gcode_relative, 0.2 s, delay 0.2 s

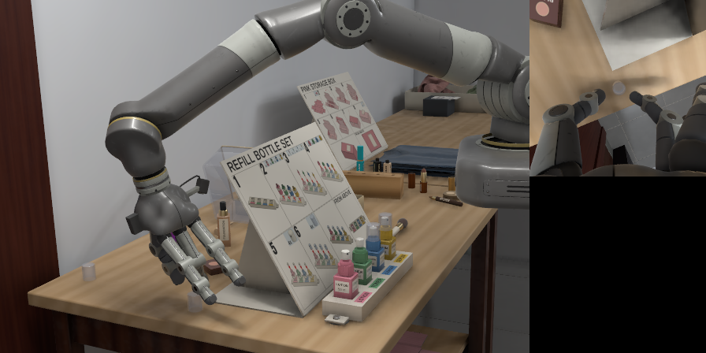R 615 319 63, -19 -18 -96, -80 60 5, 41, tips 0 -34 176, 30 125 157, 0 31 178, -30 125 157. Base. Camera 127 1476 543, 27 -93 -24, -96 -27 -3

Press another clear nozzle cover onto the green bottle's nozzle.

G91 G1 X-2.1 Y-2.1 Z-10.7 A0.0 B0.0 C0.0 S41.0
